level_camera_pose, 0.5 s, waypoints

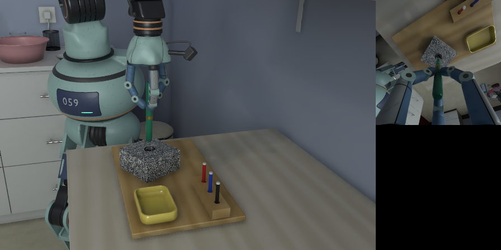R -79 271 785, 0 100 0, -65 0 -76, 10, tips 0 -14 146, 10 6 146, -11 7 146. Base. Camera 446, 1 38 93, 100 -2 0
R480568446500600500435500424010t500500500i500500500m500500500 B500500500

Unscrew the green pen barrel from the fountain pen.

R480571446500600500409500459000t500509496i490493494m511493494
